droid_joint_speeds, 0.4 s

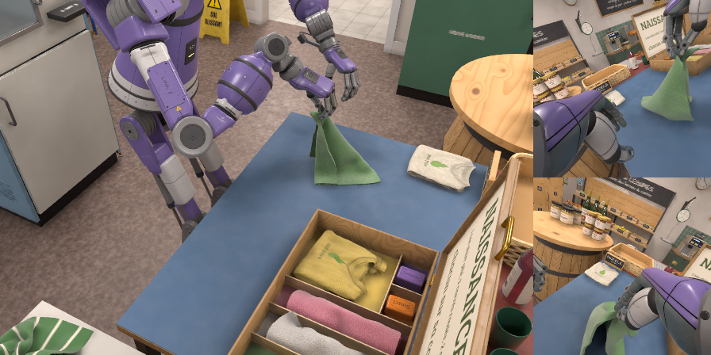R joints 54 21 -53 126 12 -93 61, 442 15 996, 12 20 -97, 99 7 14, 0, tips 14 46 122, 22 56 126, 4 55 125, -13 49 122. L joints 48 76 -59 124 36 -29 54, 420 211 926, 10 -28 -96, -95 27 -18, 35, tips 15 -22 124, 21 -72 125, 4 -72 125, -12 -73 121. Torso joints 491. Base. Camera 787 -1004 1699, -33 67 -66, 89 45 0

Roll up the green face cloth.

[-0.09, -0.12, -0.16, 0.12, -0.23, -0.17, 0.11, 1.00, 0.000, 0.000, 0.000, 0.000, 0.000, 0.000, 0.000, 0.000, 0.000, 0.000, 0.000, 0.000, 0.00, 0.00, 0.00, 0.00, 0.00, 0.00, 0.00, 0.64, 0.000, 0.000, 0.000, 0.000, 0.000, 0.000, 0.000, 0.000, 0.000, 0.000, 0.000, 0.000, 0.000, 0.000, 0.000, 0.000]
